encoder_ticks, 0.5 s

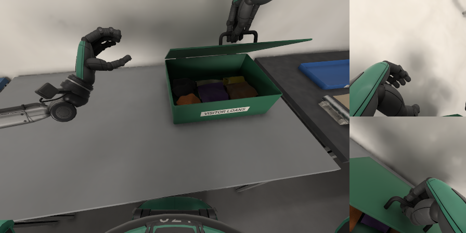R joints 138 50 -116 104 88 -62 47, 563 -173 293, 2 1 -100, 99 14 2, 0, tips 15 46 123, 23 52 125, 4 47 123, -12 51 121, -28 60 109. L joints 103 77 -121 126 101 49 30, 509 146 294, 49 -87 0, -67 -38 -64, 51, tips 15 -14 124, 21 -80 125, 4 -80 125, -12 -80 121, -28 -83 109. Torso joints 232. Base. Head 0 46. Camera 140 -1 474, 59 0 -81, 0 -100 0
3613,2621,733,3231,3051,1340,2582,0,15,46,123,23,52,125,4,47,123,-12,51,121,-28,60,109,3219,2929,675,3485,3199,2600,2390,51,15,-14,124,21,-80,125,4,-80,125,-12,-80,121,-28,-83,109,232,0,0,2048,2048,2568

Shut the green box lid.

3600,2727,695,3414,2867,1389,2722,0,20,76,105,19,36,117,5,41,120,-11,47,120,-27,56,108,3201,3034,662,3528,3093,2585,2453,62,15,-8,124,21,-85,125,4,-85,125,-12,-87,121,-28,-87,109,233,0,0,2048,2048,2567
